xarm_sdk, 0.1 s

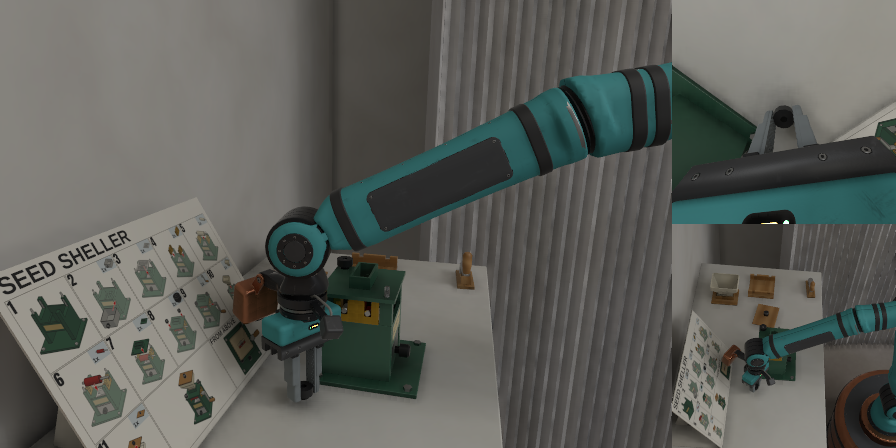R 680 -105 27, 0 0 -100, 76 65 0, 25. Camera 659 550 446, -4 -97 -25, -100 4 1
arm.set_servo_cartesian([680.4, -104.9, 26.7, 180.0, -0.1, 130.8])
arm.set_gripper_position(194)

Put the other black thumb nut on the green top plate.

arm.set_servo_cartesian([673.6, -87.5, 67.4, 180.0, -0.1, 142.3])
arm.set_gripper_position(3)
